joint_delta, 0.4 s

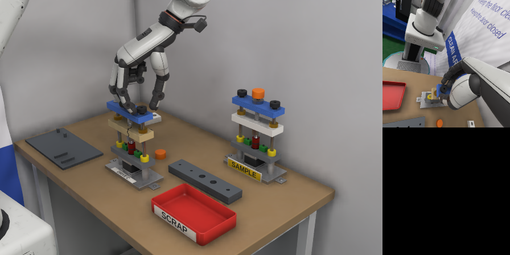R joints 1 31 82 -24 124 166, 546 42 219, -1 0 -100, -84 54 1, 32, tips 21 40 176, 34 93 178, 9 93 178, -14 57 94, -30 55 85. Torso joints 531. Base. Camera -166 -754 651, 67 61 -42, 66 -75 -1

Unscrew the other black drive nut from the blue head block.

R501499500500500499488t500505500i500490500m500495500r500500500l501500500 B500500500
